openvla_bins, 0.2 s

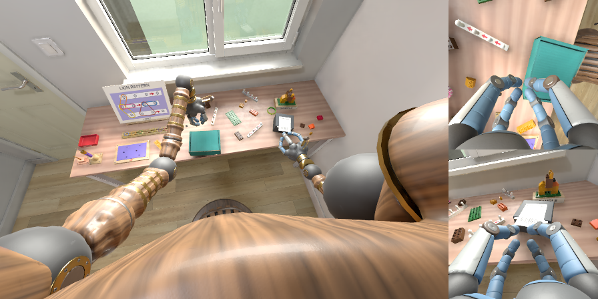R 391 -80 994, -20 -69 69, 64 44 63, 30, tips 0 -25 179, 25 0 179, 0 25 178, -24 0 179. L -154 -177 986, 12 48 87, 87 37 -32, 15, tips 0 17 179, 17 0 179, 0 -17 179, -18 0 179. Base. Camera 1711, 0 -43 -90

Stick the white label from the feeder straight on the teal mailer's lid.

128 128 129 128 128 128 39 128 128 128 128 128 128 128 128 128 128 128 128 125 132 124 137 126 154 20 128 128 128 128 128 128 128 128 128 128 128 128 128 128 128
